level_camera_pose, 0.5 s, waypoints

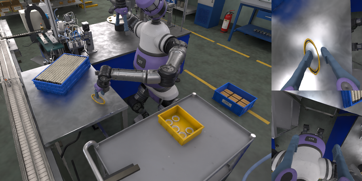R -91 440 1169, 0 100 0, -56 0 83, 100. L -222 739 846, -30 92 27, 69 0 73, 26. Camera 1699, 0 64 77, 100 0 0
R477610542500600500444500583100 L445685462470592527569500573026

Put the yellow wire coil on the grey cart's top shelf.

L444688462471592528569500573000
